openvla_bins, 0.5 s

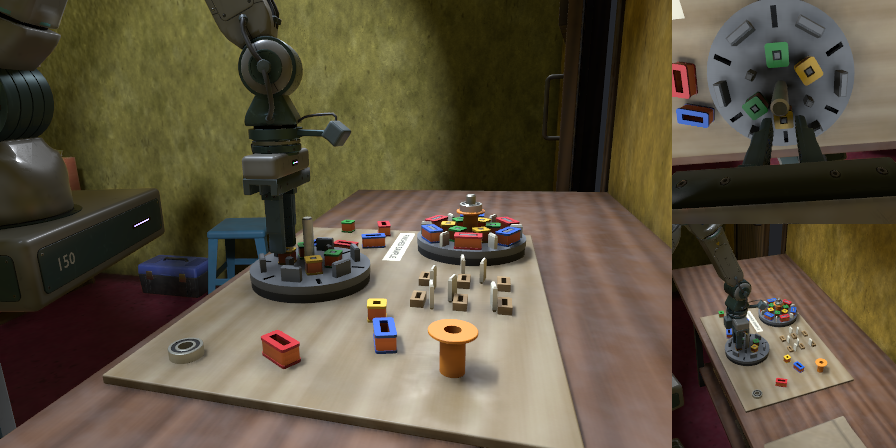R -72 23 652, 4 97 25, -31 24 -92, 24. Camera 1042, -5 -97 -25

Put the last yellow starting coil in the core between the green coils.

138 81 101 128 122 125 75
